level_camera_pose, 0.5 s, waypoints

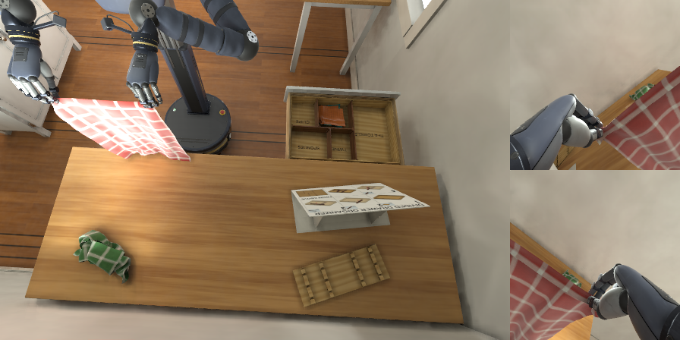R -581 595 412, 1 94 -33, 2 -33 -94, 0, tips 16 42 123, 21 57 125, 5 56 125, -12 52 122, -28 54 109. L -308 595 397, -4 94 -33, 12 34 93, 0, tips 14 -39 125, 21 -51 126, 4 -49 126, -12 -47 121, -27 -49 109. Base. Camera 1202, 1 95 30, 100 -1 0
R355649353501594467502467406000t500500500i500500500m500500500r500500500l500500500 L423649349496594467512534593000t500500500i500500500m500500500r500500500l500500500 B500500500

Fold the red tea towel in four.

R361650364501597474502474403000t501510496i499493497m500497498r500502500l500502500 L429651360496594466512534593000t502480493i499512496m501505497r500499501
